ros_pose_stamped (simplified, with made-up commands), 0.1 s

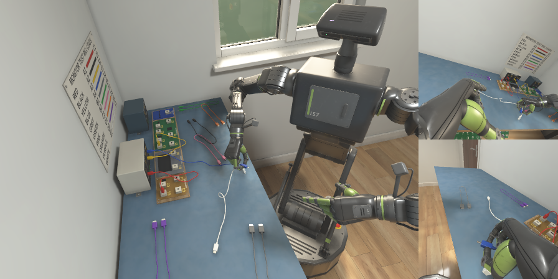R 297 -250 78, 2 44 -90, 100 -6 0, 1, tips 18 34 107, 19 57 109, 7 45 62, -10 43 56, -22 42 51. L 448 82 288, -49 -71 -50, -82 57 0, 72, tips 15 12 123, 15 -106 124, 6 -43 75, -10 -40 66, -22 -39 60. Base. Camera 976 112 898, -60 -47 -65, -56 83 -9
right_pose: {position: {x: 0.2973, y: -0.2499, z: 0.0782}, orientation: {x: -0.709, y: -0.668, z: -0.163, w: 0.155}}
right_gripper: {position: 0.0013}
right_thumb: {thumb_x: 0.0178, thumb_y: 0.0344, thumb_z: 0.1068}
right_index: {index_x: 0.0186, index_y: 0.0566, index_z: 0.1087}
right_middle: {middle_x: 0.0066, middle_y: 0.0449, middle_z: 0.0621}
right_ring: {ring_x: -0.0099, ring_y: 0.0430, ring_z: 0.0559}
right_little: {little_x: -0.0217, little_y: 0.0419, little_z: 0.0507}
left_pose: {position: {x: 0.4479, y: 0.0819, z: 0.2884}, orientation: {x: 0.403, y: -0.767, z: 0.234, w: 0.441}}
left_gripper: {position: 0.0718}
left_thumb: {thumb_x: 0.0151, thumb_y: 0.0123, thumb_z: 0.1230}
left_index: {index_x: 0.0153, index_y: -0.1055, index_z: 0.1238}
left_middle: {middle_x: 0.0061, middle_y: -0.0435, middle_z: 0.0747}
left_ring: {ring_x: -0.0099, ring_y: -0.0403, ring_z: 0.0663}
left_little: {little_x: -0.0217, little_y: -0.0392, little_z: 0.0601}
base: {forward: 0.0000, left: 0.0000, turn_left: 0.000}

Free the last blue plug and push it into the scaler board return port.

right_pose: {position: {x: 0.2677, y: -0.2730, z: 0.0833}, orientation: {x: -0.709, y: -0.668, z: -0.162, w: 0.156}}
right_gripper: {position: 0.0000}
right_thumb: {thumb_x: 0.0207, thumb_y: 0.0584, thumb_z: 0.0907}
right_index: {index_x: 0.0236, index_y: 0.0336, index_z: 0.0917}
right_middle: {middle_x: 0.0066, middle_y: 0.0446, middle_z: 0.0626}
right_ring: {ring_x: -0.0098, ring_y: 0.0429, ring_z: 0.0561}
right_little: {little_x: -0.0211, little_y: 0.0412, little_z: 0.0505}
left_pose: {position: {x: 0.4477, y: 0.0818, z: 0.2884}, orientation: {x: 0.403, y: -0.767, z: 0.234, w: 0.441}}
left_gripper: {position: 0.0719}
left_thumb: {thumb_x: 0.0151, thumb_y: 0.0120, thumb_z: 0.1231}
left_index: {index_x: 0.0154, index_y: -0.1057, index_z: 0.1241}
left_middle: {middle_x: 0.0060, middle_y: -0.0434, middle_z: 0.0750}
left_ring: {ring_x: -0.0098, ring_y: -0.0405, ring_z: 0.0665}
left_little: {little_x: -0.0214, little_y: -0.0396, little_z: 0.0604}
base: {forward: 0.0000, left: 0.0001, turn_left: 0.000}
